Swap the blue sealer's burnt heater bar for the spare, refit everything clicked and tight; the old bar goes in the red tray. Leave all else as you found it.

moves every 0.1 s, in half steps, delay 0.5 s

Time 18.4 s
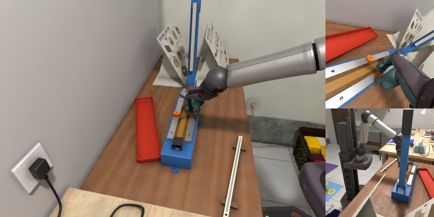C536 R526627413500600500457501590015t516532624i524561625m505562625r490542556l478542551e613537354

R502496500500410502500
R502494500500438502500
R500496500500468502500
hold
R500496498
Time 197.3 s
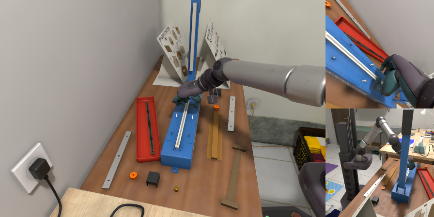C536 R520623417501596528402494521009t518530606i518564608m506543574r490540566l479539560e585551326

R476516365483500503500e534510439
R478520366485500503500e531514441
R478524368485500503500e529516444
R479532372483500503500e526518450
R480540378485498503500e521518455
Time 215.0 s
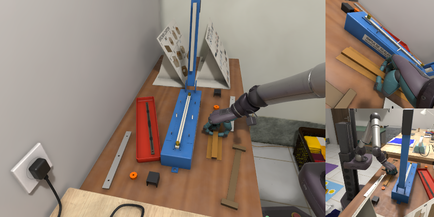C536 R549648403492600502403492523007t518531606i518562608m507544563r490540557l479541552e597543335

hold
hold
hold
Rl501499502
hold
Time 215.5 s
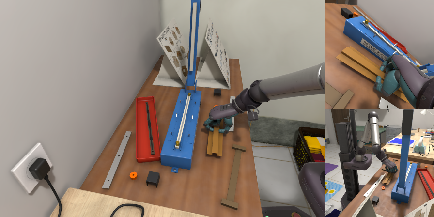C536 R549643403492600502403492523007t518531607i518562608m507545563r490543556l478542551e602540333

hold
Rl501499501
hold
Rl501499501
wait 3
R500478500e510496492
R494454501500498500500e525492486
R479424506502498500500e532490480
R459408513
R433408520
R410420524502498498500
R397444528e423534496
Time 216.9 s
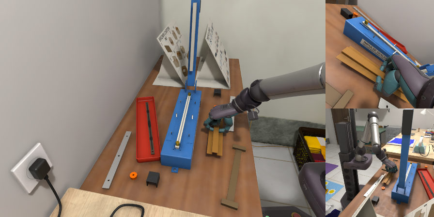C536 R549642403492600502403492523007t518531607i518562608m507545563r490543556l479540553e603540333

R393466529e412542504
R402488527502500500500e417544511
R416504523e430540516
R442520518
R466526510
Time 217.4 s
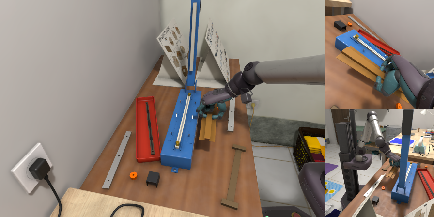C536 R539626406492600503403492522007t518531607i518562608m507545563r490543556l479540553e604540330

R485522505
hold
hold
hold
hold
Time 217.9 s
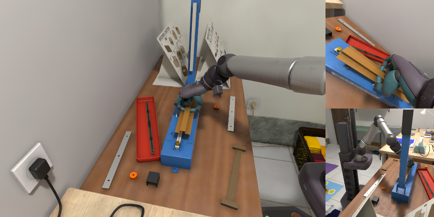C536 R519623411493600504403493521007t518531607i518562608m507545563r490543556l479540553e588548331

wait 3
R502500500
R502504500502500500500
R502510500
R502518500
R502524500
R502528500
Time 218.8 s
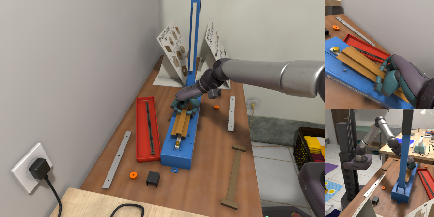C536 R517626412493600504403492521007t518531607i518562608m507545563r490543556l479540553e586550332

R502528500
R502524500
R502520500
R502514498
R502508500
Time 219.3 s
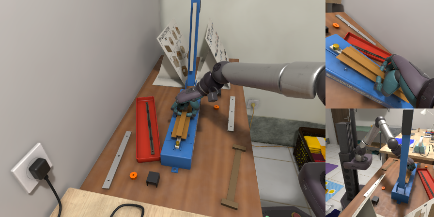C536 R517629412493600505403492521007t518531607i518562608m507545563r490543556l479540553e585550333

hold
hold
hold
hold
hold
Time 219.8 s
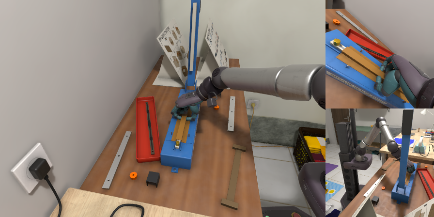C536 R517634412493600505403492521007t518531606i518562608m507545563r490543556l479540553e584551334

Rt500504498i501495498l500499501
Rt499500500i500499500l500500501
Rt500498500i500502500l500501500
Rt500496501i500504500l500501500
hold
Rt500497500
hold
Rt500498500
hold
Rt500498501
hold
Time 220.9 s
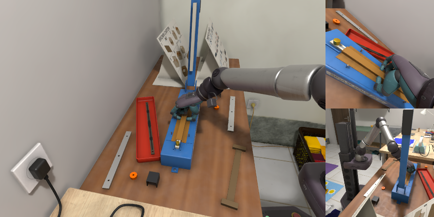C536 R517634412493600505403492521011t518529606i518565608m507545563r490543556l478540553e584551334

hold
R506478501e503498492
R516456503
R548444515t500501500m500499502r500499502l501500501
R587450526m500499506r500497503l500500502
R617466538498500500500i500500499m500498507r500498506e555462520
R632482545m500499507r500500504e552466526
R638496548496500499500m500500506r500500503l500500502e543474532
R637506550r500500502e535480539
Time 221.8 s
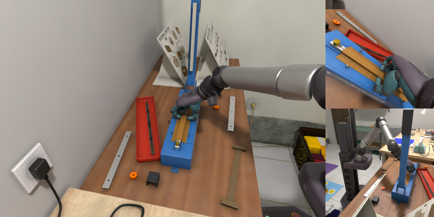C536 R518631412493600505403492521014t518526607i518566609m507545563r490543556l478540553e584551333

R637516554r500500502e524488547
R632526557498500500500r500500502l500500502e510496555
R627540560r500500502e494506568
R617550562498500502500r500500502e480516578
R599560561l501500501e468528586
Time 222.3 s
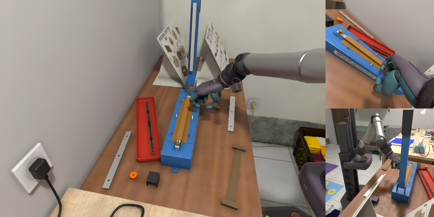C536 R540625420493600504403492521012t518527606i518566608m507543572r490541562l478540556e595543337

R575564555r500500501l501499501
R549564544498500500500
R529558532
R515540519
hold
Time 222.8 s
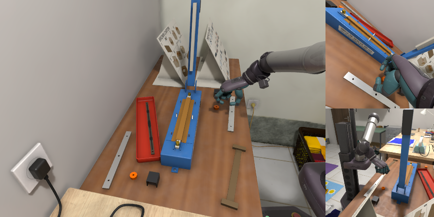C536 R566631431492600503403492522012t518527606i518566608m507543574r490541565l478540558e597543349

hold
hold
hold
hold
hold
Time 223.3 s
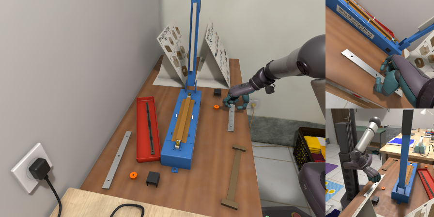C536 R577643440492600501403492522012t518527606i518566608m507543574r490541566l479539559e591549364

R500496498
hold
hold
hold
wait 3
R496504501500510500500t499498500i499502500
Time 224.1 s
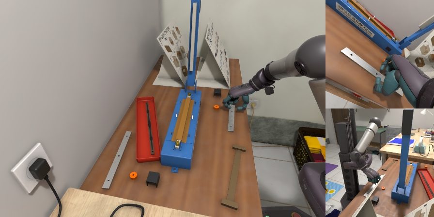C536 R577644441492600502403492522012t518527606i518566608m507543574r490541566l479539559e591550364

R489510502500516500500
hold
R496504499502508500500i500501500
R500500500
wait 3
R500506498
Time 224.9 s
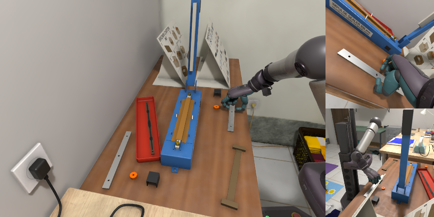C536 R576645441492600502404492528015t517526606i517568608m507543574r490541566l479539559e590550363

R500512498498500500500
R500520498
R500522500
R502518500
R502514498
hold
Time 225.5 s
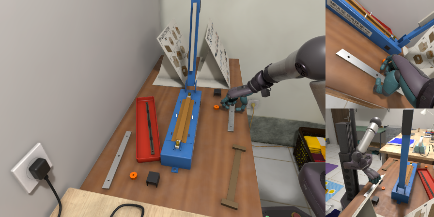C536 R575645441492600503405492529015t517526606i517568608m507543574r490541566l479539559e590550363

hold
hold
Rt501504501i501495500
hold
hold
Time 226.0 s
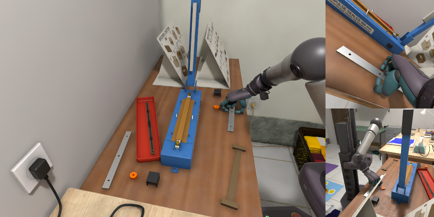C536 R575649441493600502405492529015t517526606i517568608m507543574r490541566l479539559e589551365

Rt500503500i500495500
Rt500500499i500498499
Rt501504498i501494497m500500498r500500498l500500498
R500502500t501508497i502491495m500500497r500500497
Rt501509497m500500497l501500497
Rt501510496i502489495m500500497r500500497l501501497
Rt501510496m500500497r500500497
Rm500500497l500500498
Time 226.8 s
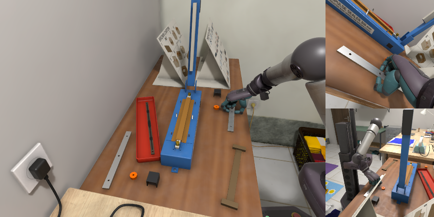C536 R575649441493600502405492529010t517528606i518563608m507543574r490541566l479539559e589551365

Rm500500497r500500497l500500498
hold
Rm500500497r499501497l500501498
hold
R502498498
R502494498m500501498r500501498l500501499
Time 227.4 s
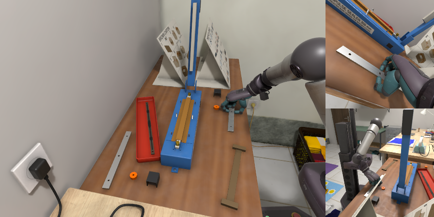C536 R575649441493600502405492529009t517530606i518564608m507543568r491541561l479540555e589551365

R502488498e497498493
R500482500
R500472500
R500466500
R502470498
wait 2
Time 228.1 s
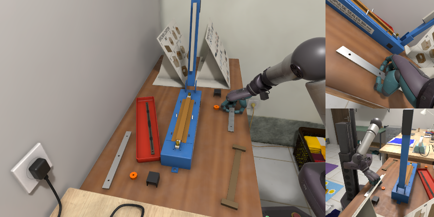C536 R575649441493600502405492529009t518530607i518563608m507544564r490542557l478541552e589551364

hold
hold
Rt501510495m500501499r500501499l501499501
hold
hold
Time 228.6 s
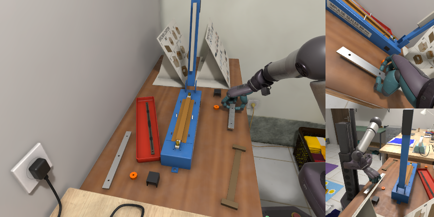C536 R575644441492600502405492529009t518530607i518563608m507544563r490542556l478541552e590549362

Rl501499501
hold
Rl501499501
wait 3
R498480491
R491462480
R474438463500498500500
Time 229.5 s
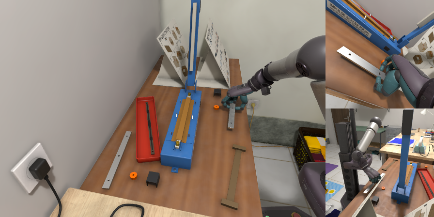C536 R575643441492600502405492529010t518530607i519563608m507545562r490543556l479539553e590549362

R455426449498496500500e534466425
R434424441498494500500e533470419
R416432440
R403444439498496500500
R393456442498496500500
R388468445498494500500e490506455
R384476448498494500500e474514463
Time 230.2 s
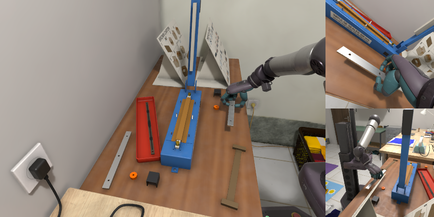C536 R572636436493600502404492528010t518530607i519563608m507545562r490543556l479539553e595545354

R387488453498496500500e465520469
R392496458498496500500e462522477
R407506464e462522485
R422514471e463522489
R449522480500498502500
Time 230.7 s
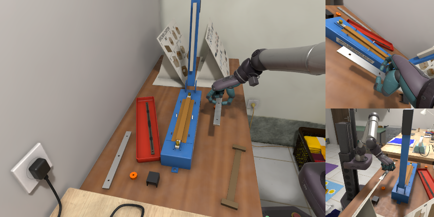C536 R551624424493600500403493525010t518530607i519563608m507545562r490543556l479539553e598542340

R472528489
R489520496
R498512500500500500500
hold
hold
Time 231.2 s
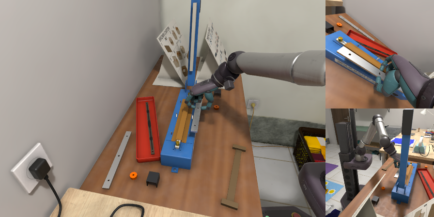C536 R530624416494600499403495523010t518530607i519563608m507545562r490543556l479539553e590546335

hold
hold
hold
hold
hold
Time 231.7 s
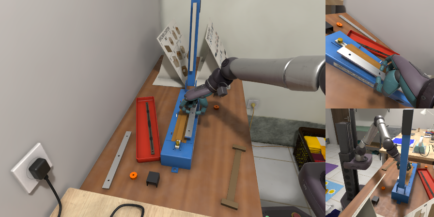C536 R526628414494600499403494522010t518530607i519563608m507545562r490543556l479539553e588548336

R502500500
R502504498498500500500
R502508498
R502512500
R502512500
R502514500
R502514498
R502512500
hold
R502502500
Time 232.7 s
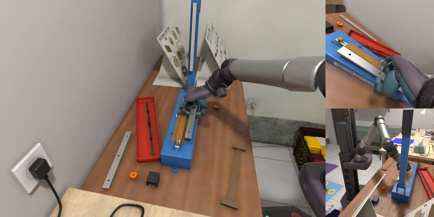C536 R526630414494600498403495522010t518530607i519563608m507545562r490543556l479539553e587548336

hold
hold
Rt500506497i501493497l500499501
Rt500501500i500499500l500500501
Rt500498500i500502500l500501500
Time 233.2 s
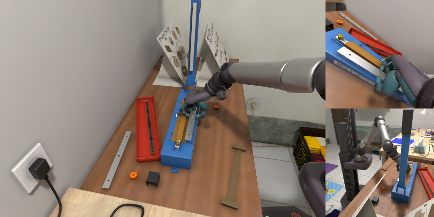C536 R526632414494600498403495522010t518530607i519563608m507545562r490543556l479539553e586549337

Rt500496500i500504500l500501500
hold
hold
hold
Ri499502501
